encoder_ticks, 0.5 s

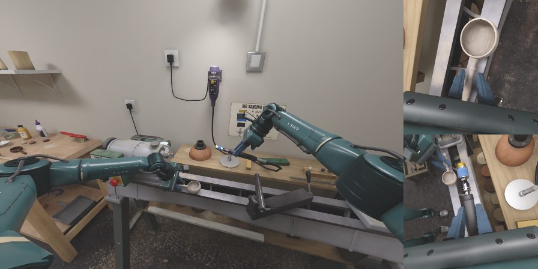R joints 92 -2 -80 27 -70 82 -62, 626 40 194, -2 52 -85, 100 2 -1, 20. L joints 76 61 -94 102 -112 50 -38, 529 271 22, 43 -18 -88, -90 -11 -42, 23. Torso joints 501. Base. Head 18 26. Camera 117 29 511, 86 28 -43, 31 -95 0
3096,2020,1141,2353,1248,2980,1340,20,2909,2741,983,3206,774,2616,1614,23,501,0,0,2048,2255,2340

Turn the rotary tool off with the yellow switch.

3096,2021,1141,2356,1248,2979,1341,0,2955,2782,979,3260,801,2649,1613,23,501,0,0,2048,2254,2340
